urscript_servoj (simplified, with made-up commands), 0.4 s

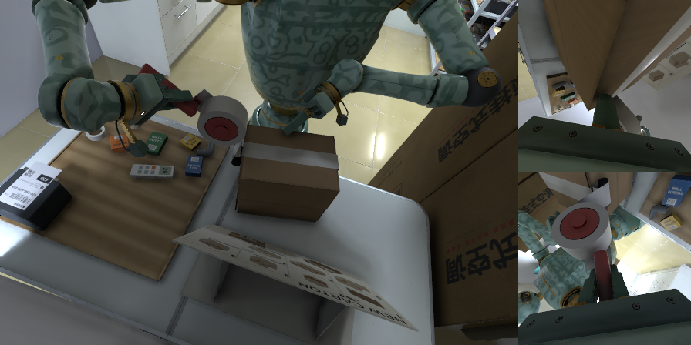R joints 98 85 -98 97 -86 137 -41, 307 -375 318, -53 71 -47, -18 -64 -75, 22. L joints 82 16 -112 132 21 -65 42, 311 -114 202, 33 -78 -53, 73 -15 67, 0. Torso joints 289. Base. Camera 771 -352 723, -53 21 -82, 20 97 12
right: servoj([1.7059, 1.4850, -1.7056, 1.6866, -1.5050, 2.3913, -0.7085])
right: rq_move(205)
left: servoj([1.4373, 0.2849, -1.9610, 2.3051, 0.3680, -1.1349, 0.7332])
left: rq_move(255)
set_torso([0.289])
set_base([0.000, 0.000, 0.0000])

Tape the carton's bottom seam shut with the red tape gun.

right: servoj([1.6863, 1.4680, -1.7008, 1.7059, -1.4615, 2.3227, -0.6501])
right: rq_move(253)
left: servoj([1.4353, 0.2778, -1.9656, 2.2919, 0.3788, -1.1274, 0.7327])
set_base([0.000, 0.000, 0.0002])
